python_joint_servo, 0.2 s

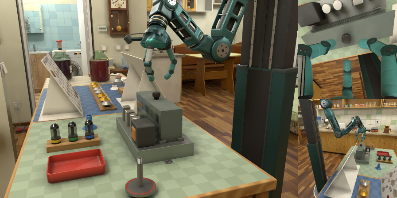R joints 18 15 119 26 -102 151, 462 -76 1071, 0 0 -100, -91 -41 0, 51, tips 0 -34 153, 29 17 153, -29 17 153. Torso joints 828. Base. Camera 1023 585 1215, -60 -76 -25, -78 63 -2
arm.servo_j([0.318, 0.268, 2.084, 0.454, -1.776, 2.631])
arm.gripper.move(0.051)
arm.move_thumb(0.000, -0.034, 0.153)
arm.move_index(0.029, 0.017, 0.153)
arm.move_middle(-0.029, 0.017, 0.153)
torso.move(0.828)
base.move(0.000, 0.000, 0.000)

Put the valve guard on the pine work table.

arm.servo_j([0.316, 0.251, 2.064, 0.450, -1.740, 2.615])
arm.gripper.move(0.048)
arm.move_thumb(0.000, -0.031, 0.153)
arm.move_index(0.026, 0.015, 0.153)
arm.move_middle(-0.026, 0.015, 0.153)
